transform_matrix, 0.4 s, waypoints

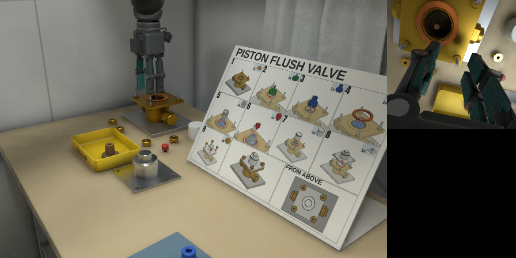R 818 197 134, -2 0 -100, 2 -100 0, 43. Camera 332 -757 437, 51 77 -38, 83 -55 0
matrix: 1.000 0.016 -0.017 0.818 0.016 -1.000 0.004 0.197 -0.017 -0.004 -1.000 0.134; gripper: 0.043

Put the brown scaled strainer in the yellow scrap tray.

matrix: 1.000 0.016 -0.006 0.870 0.016 -1.000 0.007 0.232 -0.005 -0.007 -1.000 0.132; gripper: 0.046
